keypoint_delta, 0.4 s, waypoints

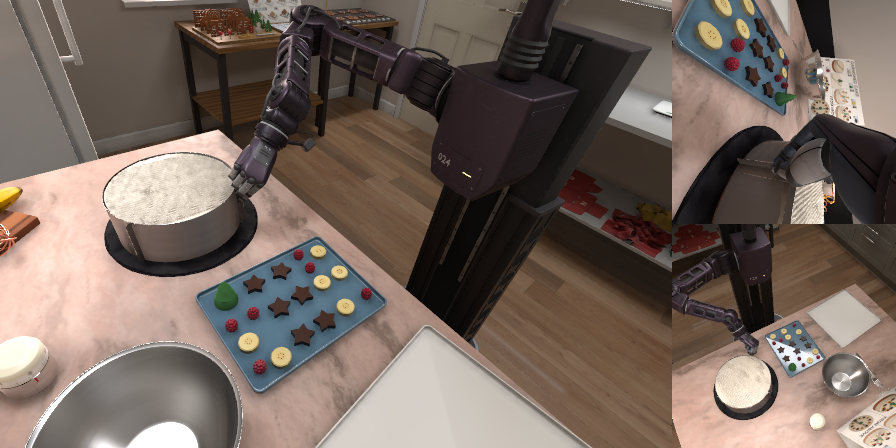R -140 442 564, -53 85 0, 0 0 -100, 0, tips 14 35 104, 14 43 105, 5 38 53, -8 36 47, -18 35 42. Base. Camera 527, 7 66 75, 99 -11 0

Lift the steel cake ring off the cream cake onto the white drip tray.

R497496500500500505500500496t503534478i508465474m500499501r500500499l501499501 B500500500
